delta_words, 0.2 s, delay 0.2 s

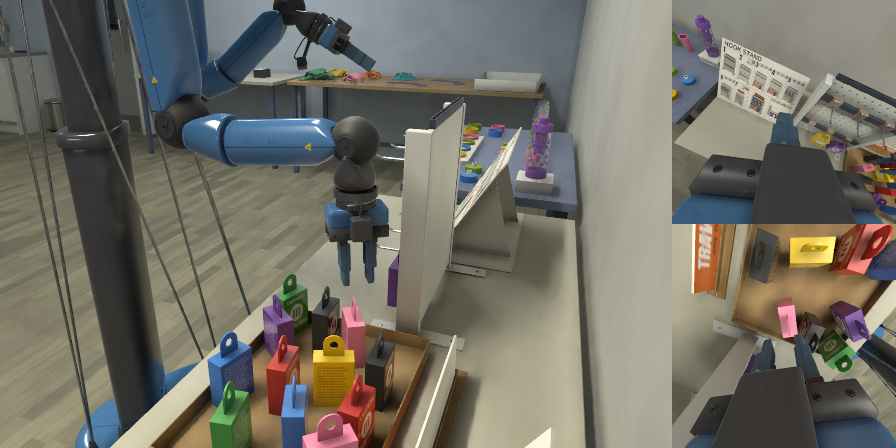R 35 397 747, 3 100 -1, -98 3 -17, 30. L 77 103 1243, 83 54 -14, -13 -7 -99, 0. Base. Camera 1301, 0 38 93, 100 0 0

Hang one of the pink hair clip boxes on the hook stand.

R left 4 down 8 near 10 tipaway 1 cw 3 tipleft 1 L right 0 open 1 B500500500
